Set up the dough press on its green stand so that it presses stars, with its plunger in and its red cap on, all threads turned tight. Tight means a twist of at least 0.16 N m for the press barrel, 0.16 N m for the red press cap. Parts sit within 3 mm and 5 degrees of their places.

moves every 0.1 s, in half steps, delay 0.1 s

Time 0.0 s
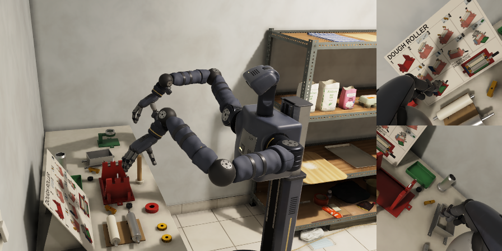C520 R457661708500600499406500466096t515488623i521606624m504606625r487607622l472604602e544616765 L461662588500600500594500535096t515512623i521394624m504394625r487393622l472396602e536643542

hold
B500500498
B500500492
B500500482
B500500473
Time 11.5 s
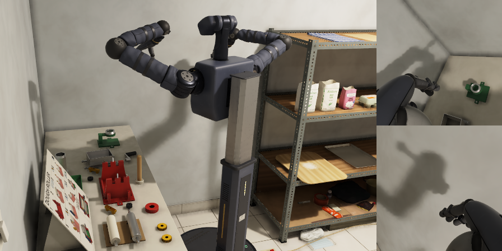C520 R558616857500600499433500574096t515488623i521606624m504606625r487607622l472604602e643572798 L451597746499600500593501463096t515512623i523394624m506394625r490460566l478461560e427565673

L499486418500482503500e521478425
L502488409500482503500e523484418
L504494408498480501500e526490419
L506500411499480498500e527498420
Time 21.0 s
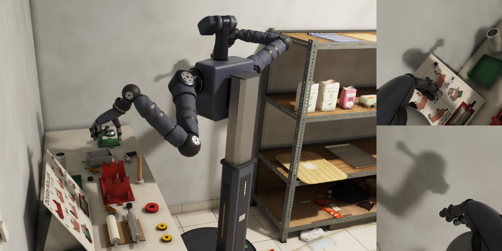C520 R558616856500600499433500574096t515488623i521606624m504606625r487607622l472604602e643572798 L426645611500600500600500499077t515500624i524410625m506406625r490460566l478461560e509647604

L539550415498476501500t500495500m500504500
L539552413500476500500t500493500i500505500m500502500r500500499l501500499
L539554413500476500500t500498500i500501500r500499500l501500500
L539552413499476498500r500500501e521530532
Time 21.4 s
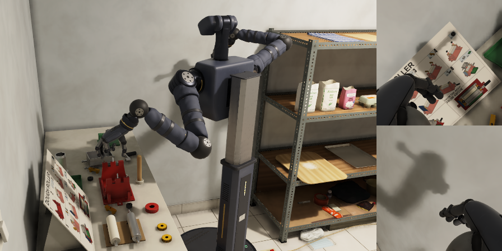C520 R558616856500600499433500574096t515488623i521606624m504606625r487607622l472604602e643572798 L435656593500600501599500516064t515492624i524414625m506412625r490460566l479461559e521652610

L537552414499476498500r500500501e504536533
L539552415500476500500e506526526
L540552414498476501500t500501500
L539552415497476500500
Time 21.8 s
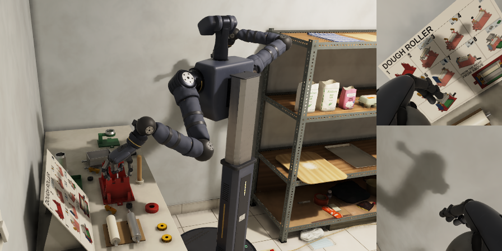C520 R558616856500600499433500574096t515488623i521606624m504606625r487607622l472604602e643572798 L443668574500600501594500534065t515493624i524413625m506413625r490460566l479461560e524658616

L539552413499474498500
L539550413500474500500
L537550414498476501500
L537552414497476500500
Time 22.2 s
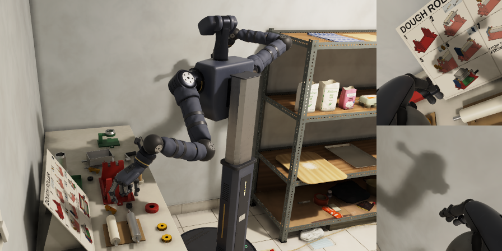C520 R558616856500600499433500574096t515488623i521606624m504606625r487607622l472604602e643572798 L452680555500600501586499551066t515494624i524413625m506413625r490460566l479461560e525659618

L537550414497476500500
L537550414497476500500
L537550414500474500500
L536552412500474500500e466488479
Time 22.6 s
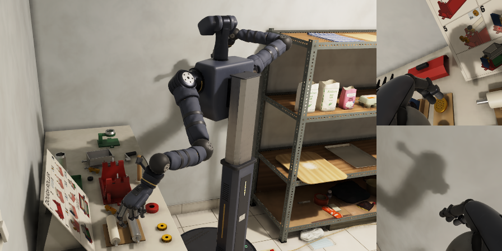C520 R558616856500600499433500574096t515488623i521606624m504606625r487607622l472604602e643572798 L461691536500600501575499566066t515494624i524413625m506413625r490460566l479461560e523657616

L533556418497474500500e461488478
L526566434497472500500e463492484
L520568452497472500500e463498490
L509556474497478500500
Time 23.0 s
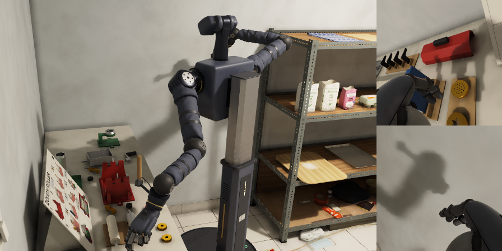C520 R558616856500600499433500574096t515488623i521606624m504606625r487607622l472604602e643572798 L468705520500600501560499580066t515494624i524413625m506413625r490460566l479461560e515655611

L499536490497486500500
L497516497
L498504501500498500500
hold
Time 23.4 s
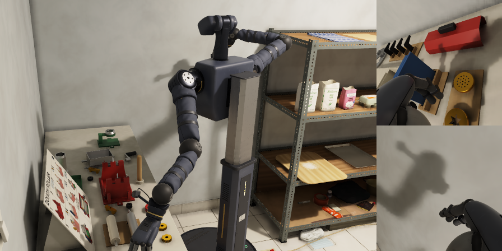C520 R558616856500600499433500574096t515488623i521606624m504606625r487607622l472604602e643572798 L469712517500600500553500585066t515494624i524413625m506413625r490460566l479461560e511655610

hold
L497510500t500496500i500504500m500504500
L494522502t500495500i500503500m500502500r500500499
L494532502t500497500i500503500m500503500
L496536501t500495500i500502500m500503500l500500499
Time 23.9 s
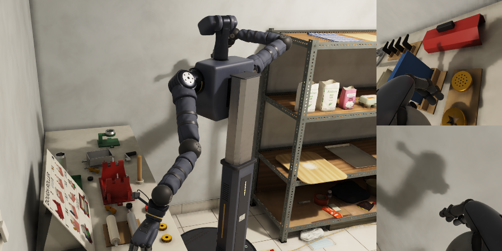C520 R558616856500600499433500574096t515488623i521606624m504606625r487607622l472604602e643572798 L468714518500600501553500585060t515491624i524416625m506415625r490460566l479461560e510656611

L497532500t500489499i500506500m500506499r500500498l500500498
L500524500t500496500i500505500m501505500r500500501l500501500
L500514500t500496500i500505500m501505500r500500501l500500501
Lt500497500i500505500m500504500
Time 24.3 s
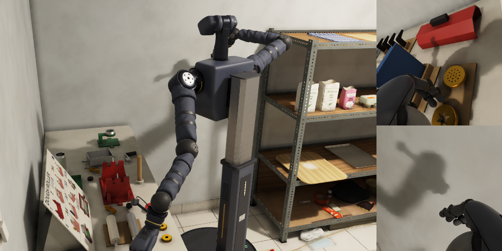C520 R558616856500600499433500574096t515488623i521606624m504606625r487607622l472604602e643572798 L468721518500600501553499585047t515483624i524421625m506420625r490460565l479461559e507656610

Li500505500m500505500
Lt500497500i500505500m500505500
Lt500502500i500499500m500505500
Lt500494499i500503499m500502499r500500499l500500499
Lt501485498i499506499m500504499r500500497l501500497
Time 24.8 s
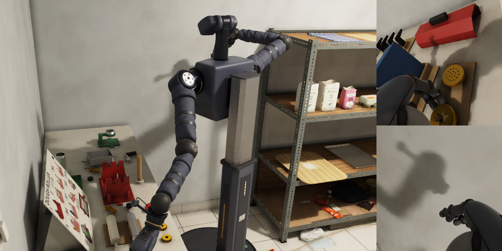C520 R558616856500600499433500574096t515488623i521606624m504606625r487607622l472604602e643572798 L467722518500600500553500585042t515483624i524425626m506426625r490460566l479461560e507656610

Lt501478495i499510498m500507497
L500498500t501480496r500500497l501499497
L500486500500502500500t501480495i499511498m499510497r500500497l501500497
L500470500t501481496r500500497l500500498
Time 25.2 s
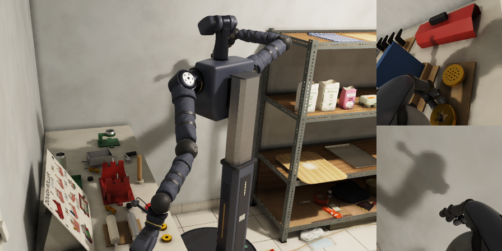C520 R558616856500600499433500574096t515488623i521606624m504606625r487607622l472604602e643572798 L467722518500600501553500585039t515480624i524426625m506425625r490460563l479461557e507656610

L500444500500504500500r500500497l500500498
R501500502 L499420506500506500500r500500497l500500498
L490408522500510500500
L481414542500514500500r500499498l500499498
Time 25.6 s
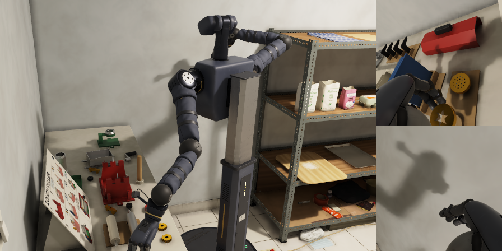C520 R558616856500600499433500574096t515488623i521606624m504606625r487607622l472604602e643572798 L467710518500600500555500583039t515480624i524426625m506426625r490460559l479460554e512655611

L469434565500516500500e531520524
L460454583501518502500e523530533
L454468591501520502500r499499499l500499499
L453472594503520500500
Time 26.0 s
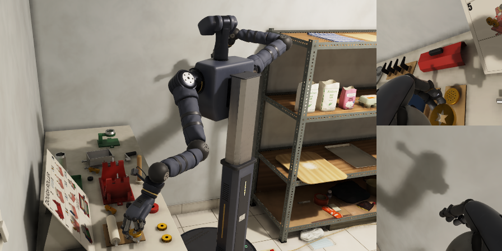C520 R558616856500600499433500574096t515488623i521606624m504606625r487607622l472604602e643572798 L461695531500600500564500576039t515480624i524426625m506426625r490459557l478459552e519659616

L453474594503520500500
L458476587500520500500r500498499
L474486553
L490496519503504500500
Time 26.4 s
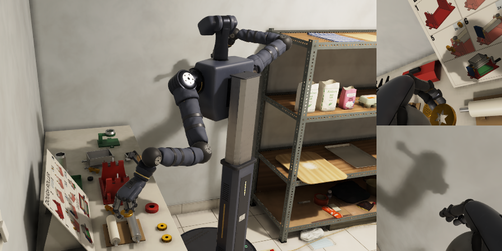C520 R558616856500600499433500574096t515488623i521606624m504606625r487607622l472604602e643572798 L452689551500600499575500566039t515480624i524426625m506426625r490458557l478459551e523663622

L498502501
hold
hold
hold
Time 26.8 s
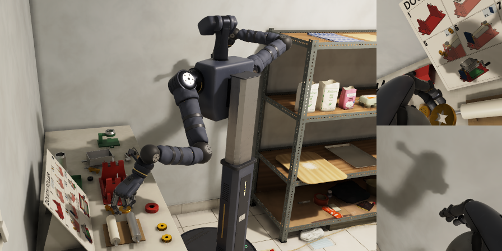C520 R558616856500600499433500574096t515488623i521606624m504606625r487607622l472604602e643572798 L450689554500600500576499565039t515480624i524426625m506426625r490457556l478459551e523664622

L481488539500508500500
L462476579500516500500
L455474595500520500500e495518519
L453474594500520500500
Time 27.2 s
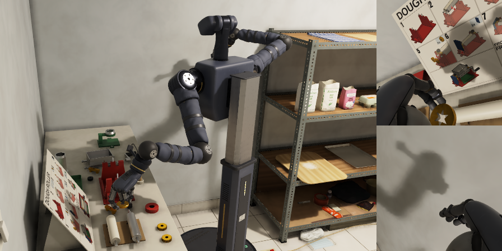C520 R558616856500600499433500574096t515488623i521606624m504606625r487607622l472604602e643572798 L445686564500600500581500559039t515480624i524426625m506426625r490457556l478459551e523666625

L453474594500520500500
L455472593500520500500
L455472593503520500500
L453472594503520500500
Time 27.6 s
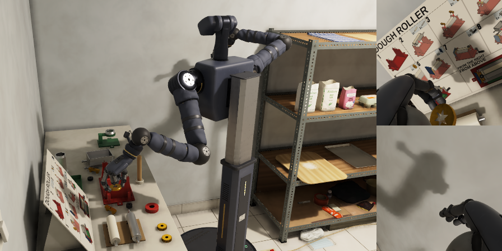C520 R558616856500600499433500574096t515488623i521606624m504606625r487607622l472604602e643572798 L436681583500600499588500548039t515480624i524426625m506426625r490457556l478459551e521668627

L453474594501520502500
L455474593500518500500
L455474593500518500500
L456474591502520499500
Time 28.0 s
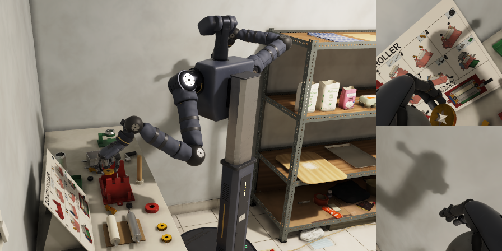C520 R558616856500600499433500574096t515488623i521606624m504606625r487607622l472604602e643572798 L426675603500600500594500534039t515480624i524426625m506426625r490457556l478459551e515669626

L455474593503520500500
L454472591501520502500
L455472593500520500500
L455472593500520500500
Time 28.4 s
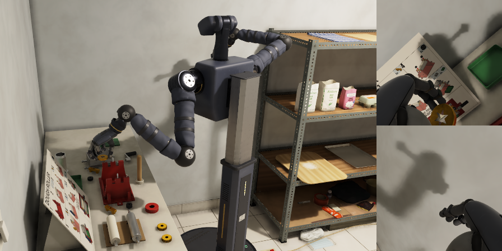C520 R558616856500600499433500574096t515488623i521606624m504606625r487607622l472604602e643572798 L416669624500600500598500520039t515480624i524426625m506426625r490457556l478459551e504669624

L455474593500520500500m501509498
L456474591503518500500
L458474593503518500500
L457476596500520500500
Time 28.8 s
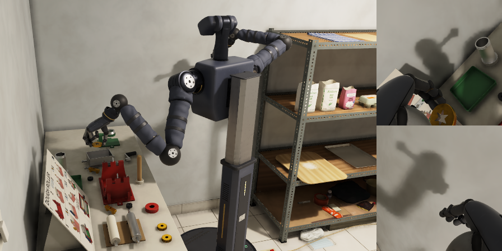C520 R558616856500600499433500574096t515488623i521606624m504606625r487607622l472604602e643572798 L407664644500600500600500505039t515480624i524426625m506426625r490457556l478459551e487667623

L457478596500520500500
L460482596501518502500
L464484598501518502500
L468486599503518500500
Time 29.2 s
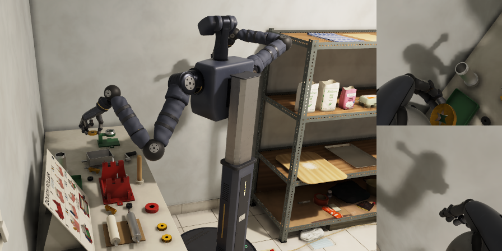C520 R558616856500600499433500574096t515488623i521606624m504606625r487607622l472604602e643572798 L398659665500600500600500491039t515480624i524426625m507426625r490457556l478459551e470663626

L470492601502518499500
L471496602501518502500
L475500604501516502500
L479504606503516500500
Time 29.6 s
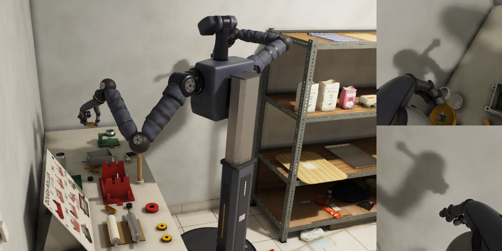C520 R558616856500600499433500574096t515488623i521606624m504606625r487607622l472604602e643572798 L391657687501600499597499477039t515480624i524426625m507426625r490457556l478459551e454657632

L484508605503516500500
L488512607501514502500
L492518606501514502500e472508573
L498524606503512500500
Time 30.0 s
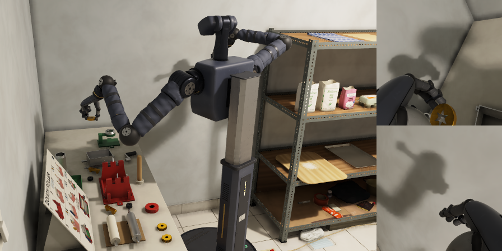C520 R558616856500600500433500574096t515488623i521606624m504606625r487607622l472604602e643572798 L387659710501600499594499467039t515480624i524426625m507426625r490457556l478459551e443654643

L504530604503512500500
L507534601503510500500
L512538599501508502500
L516542597501508502500
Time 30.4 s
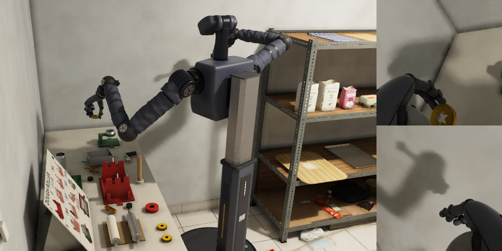C520 R558616856500600499433500574096t515488623i521606624m504606625r487607622l472604602e643572798 L387666733501600500591499459039t515480624i524426625m507426625r490457556l478459551e440657660

L517544595501508502500
L517544595503508500500
L517544595503508500500
L517546592500506500500
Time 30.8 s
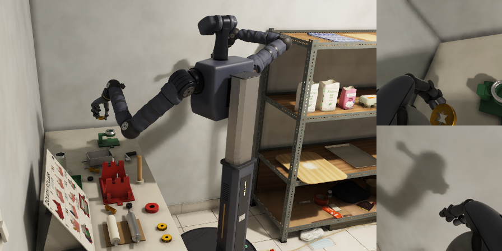C520 R558616856500600499433500574096t515488623i521606624m504606625r487607622l472604602e643572798 L391676754501600500588500453039t515480624i524426625m507426625r490457556l478459551e442660675

L517546592500506500500
L516550588501508502500
L512560571501508502500
L509568548501506502500
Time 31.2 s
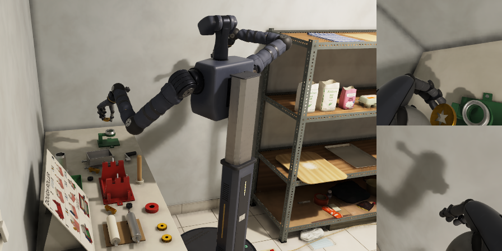C520 R558616856500600499433500574096t515488623i521606624m504606625r487607622l472604602e643572798 L394686774501600500586499449039t515480624i524426625m507426625r490457556l478459551e445661690

L504554523
L502538506502502499500t502480496i498511498
L500518500
L500506500
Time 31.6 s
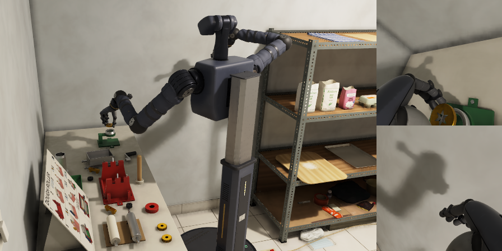C520 R558616856500600499433500574096t515488623i521606624m504606625r487607622l472604602e643572798 L395698781501600500584499446039t515480624i524426625m507426625r490457556l478459551e448662695

hold
hold
L501508494500502500500
L501514494500504500500
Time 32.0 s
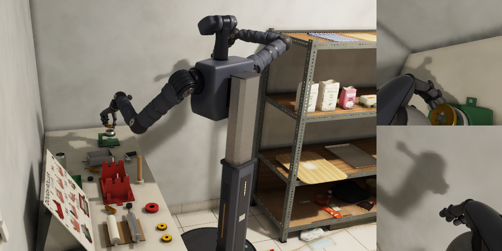C520 R558616856500600499433500574096t515488623i521606624m504606625r487607622l472604602e643572798 L395699781501600500584500445039t515480624i523426625m507426625r490457556l478459551e448663695

L501516494
L500514497500502500500
L500514497
L500512500t501485497i499508499m500507498
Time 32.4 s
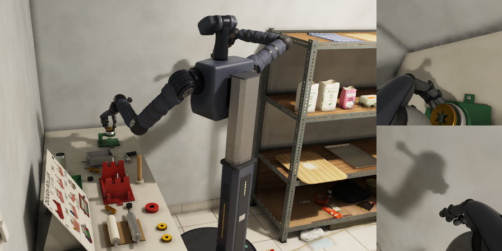C520 R558616856500600499433500574096t515488623i521606624m504606625r487607622l472604602e643572798 L396703780501600500583499444039t515480624i523426625m507426625r490457556l478459551e449663693

Lt500495499i500503499m500502499
Lt500501500i500499500m500499500
Lt500502500i500498500m500497501
Lt500502500i500496500m500496501
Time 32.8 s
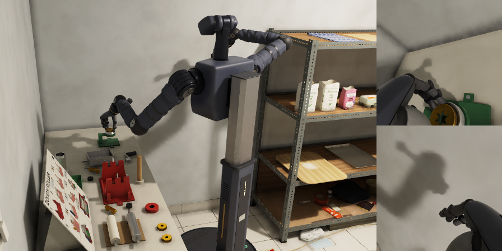C520 R558616856500600499433500574096t515488623i521606624m504606625r487607622l472604602e643572798 L396704780500600500583500444042t515482624i524425625m506426624r490457556l478459551e449664693

L500502500t500503500i500495500m500494501
Lt500505500i500495500m500491501r500502503l500500503
Lm500491501r500503504l500501503
Lm500496500r500501505l501502506
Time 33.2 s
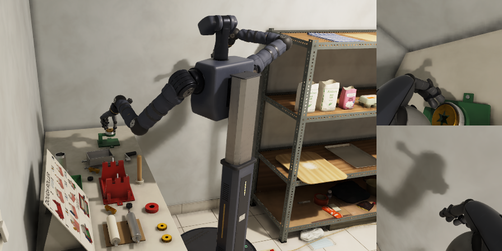C520 R558616856500600499433500574096t515488623i521606624m504606625r487607622l472604602e643572798 L396704780501600500583500444052t515486625i524420625m506419626r490458558l478459553e449664693

Lm500501500r500501503l500501503
Lr500500502l500500503
Lr500500502l500500502
Lr500500502
L500500500500504500500r500500502
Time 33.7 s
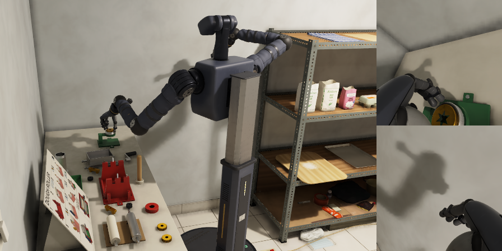C520 R558616856500600499433500574096t515488623i521606624m504606625r487607622l472604602e643572798 L396704780501600500583499444054t515488624i524419625m506418626r490459563l478460558e449664693

L500500500500508500500r500500502l501500501
L499500498500514500500r500500502
L497500500501524502500r500500502
L497500500501532502500l500501501
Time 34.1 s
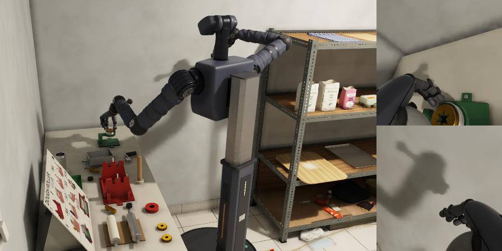C520 R558616856500600499433500574096t515488623i521606624m504606625r487607622l472604602e643572798 L395704780501600500578500437054t515488624i524419625m506418626r490460565l479460559e449663693

L499500498500536500500
L497498500500536500500
L498500501500536500500
L500500500500536500500
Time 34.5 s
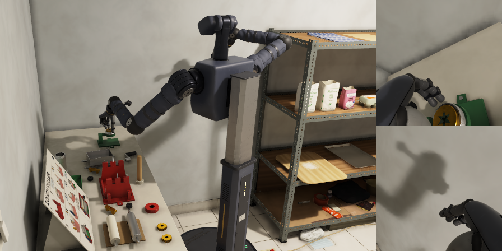C520 R558616856500600499433500574096t515488623i521606624m504606625r487607622l472604602e643572798 L395704780500600500558500418054t515488624i524419625m506418626r490460566l478461560e445661689

L500500500502534499500
L497500500502528499500
L499500498500518500500
L500498500500510500500t500495500i500505500m500505500
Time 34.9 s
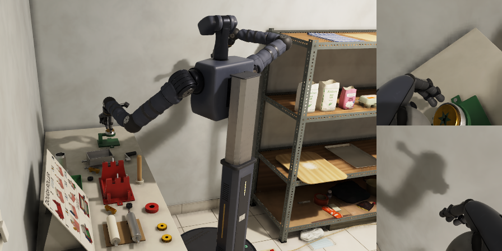C520 R558616856500600499433500574096t515488623i521606624m504606625r487607622l472604602e643572798 L395704780500600500538500407054t515488624i524419625m506418626r490460566l478461560e442658689

hold
L500500500t500495500m500505500
Li500501500m500502500
Lt500494499i500503500m500503499r500500497l501499498
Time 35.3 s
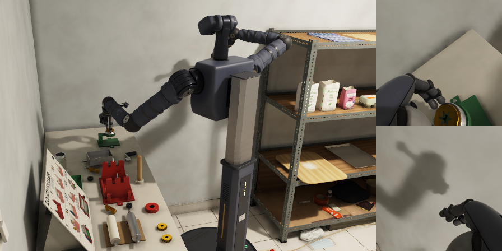C520 R558616856500600499433500574096t515488623i521606624m504606625r487607622l472604602e643572798 L395704780500600500535500406045t515484625i524424625m506424626r490460566l478461560e442658689

Ll501500497
Lt500494499i500503499m500503499r500500497l501500497
Lt499500500i499500500m500499500r500500502l500500502
L500500500500502500500t500507500i500493500m500492500r500500502l500500502
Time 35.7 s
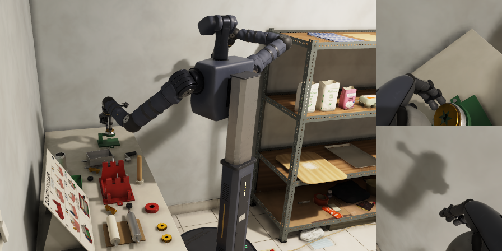C520 R558616856500600499433500574096t515488623i521606624m504606625r487607622l472604602e643572798 L395704780500600500535500406041t515481624i524425625m506425625r490460563l479461557e442658689

Lt500508500i500492500m500491500r500500502
Lt500508500i500494500m500495500r500500501
Lt500502500i500499500
hold
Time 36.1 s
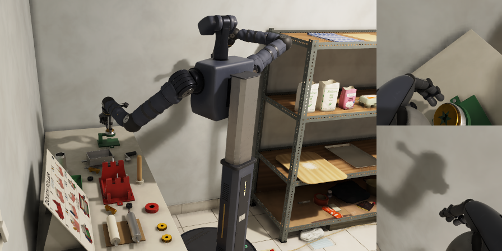C520 R558616856500600499433500574096t515488623i521606624m504606625r487607622l472604602e643572798 L395704781500600500534500406057t515489624i524417625m506418625r490460566l479461559e441658689

Lt500498500
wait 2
L499488498500496500500t500507500i500494500m500493500
L498472494500492500500
L493450480500484500500i500495500m500495500
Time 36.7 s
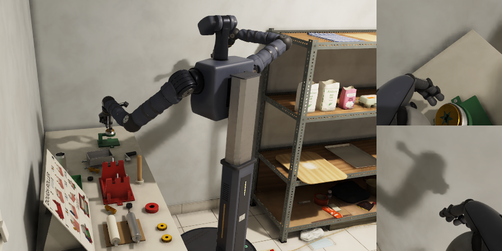C520 R558616856500600499433500574096t515488623i521606624m504606625r487607622l472604602e643572798 L395702780500600500536500407061t515491624i524415625m506415625r490460566l479461559e441658689

L485438460500478500500
L472450435500478500500
L461470413499478498500
L458486403499480498500e487492422
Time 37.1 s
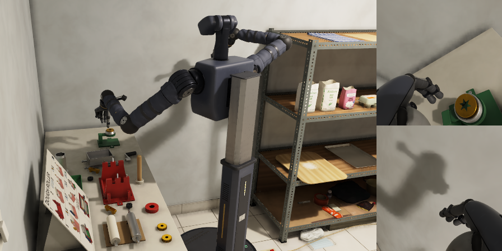C520 R558616857500600499433500574096t515488623i521606624m504606625r487607622l472604602e643572798 L390691769500600500550500413068t515495624i524412625m506412625r490460566l479461559e439657681

L459492401500482500500
L459492401500482500500
L458492403500482500500
L458494403500482500500
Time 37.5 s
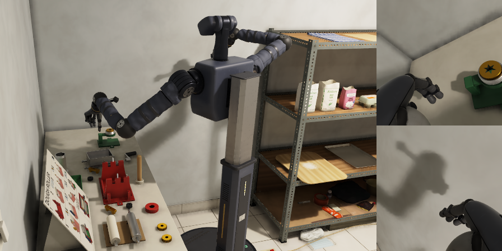C520 R558616856500600499433500574096t515488623i521606624m504606625r487607622l472604602e643572798 L381689748500600500562500422068t515495624i524412625m506412625r490460566l479461559e437655664

L459494401499482498500
L459492401499482498500
L458492403500482500500
L458494403500482500500
